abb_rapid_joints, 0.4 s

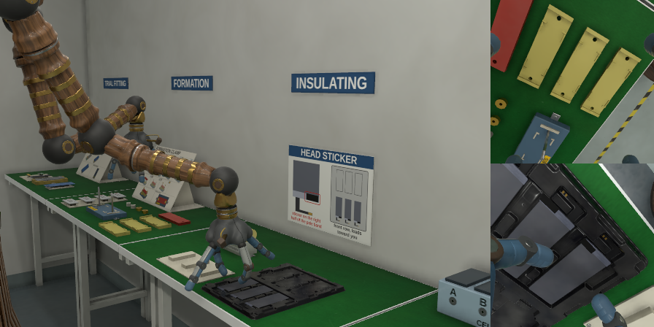R joints -47 34 95 80 -29 -76 -149, 629 -321 45, 10 3 -99, -29 96 0, 68, tips 0 -41 173, 146 0 157, 0 47 176, -144 0 160. L joints -38 10 75 112 -10 -115 49, 478 470 222, 0 0 -100, 0 -100 0, 195, tips 0 110 179, 110 0 179, 0 -110 179, -110 0 179. Torso joints 633. Camera 168 -1693 591, 34 93 -15, 94 -34 0
T_ROB_R: MoveAbsJ [-47.3,34.1,94.6,80.1,-29.0,-75.9,-149.0], vmax, fine, tool0;
T_ROB_R: g_MoveTo 68.4;
T_ROB_R: Set_thumb [0.0,-40.7,172.5];
T_ROB_R: Set_index [146.2,0.1,157.3];
T_ROB_R: Set_middle [-0.2,47.2,175.5];
T_ROB_R: Set_ring [-143.6,0.3,159.8];
T_ROB_L: MoveAbsJ [-38.1,9.7,74.6,112.4,-10.3,-114.6,49.3], vmax, fine, tool0;
T_ROB_L: g_MoveTo 195.4;
T_ROB_L: Set_thumb [0.0,109.8,178.8];
T_ROB_L: Set_index [109.8,0.0,178.8];
T_ROB_L: Set_middle [0.0,-109.8,178.8];
T_ROB_L: Set_ring [-109.8,0.0,178.8];
Set_torso [632.6];

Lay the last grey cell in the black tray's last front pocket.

T_ROB_R: MoveAbsJ [-37.7,37.2,88.3,82.6,-34.8,-84.2,-153.2], vmax, fine, tool0;
T_ROB_R: g_MoveTo 78.6;
T_ROB_R: Set_thumb [0.0,-48.6,178.6];
T_ROB_R: Set_index [146.3,0.1,157.8];
T_ROB_R: Set_middle [-0.2,49.8,179.5];
T_ROB_R: Set_ring [-147.0,0.3,156.3];
T_ROB_L: MoveAbsJ [-38.0,9.8,74.6,112.5,-10.4,-114.7,49.2], vmax, fine, tool0;
Set_torso [631.7];
